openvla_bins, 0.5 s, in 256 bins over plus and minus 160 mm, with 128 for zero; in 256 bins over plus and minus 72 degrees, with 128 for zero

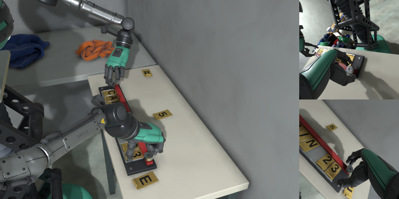R -11 151 774, 1 81 58, 82 -34 46, 57, tips 24 0 124, 23 72 125, 7 72 125, -10 40 66, -22 39 59. L -140 -76 1104, -1 83 56, 41 -51 76, 36, tips 15 -21 124, 23 -72 125, 6 -72 125, -10 -40 66, -21 -39 59. Camera 608, 0 -82 -57

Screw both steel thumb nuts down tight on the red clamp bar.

130 130 126 128 76 91 96 126 133 128 128 128 128 128 128 128 128 128 128 128 128 128 130 129 126 128 73 90 97 128 128 128 128 128 128 128 128 128 128 128 128 128 128 128
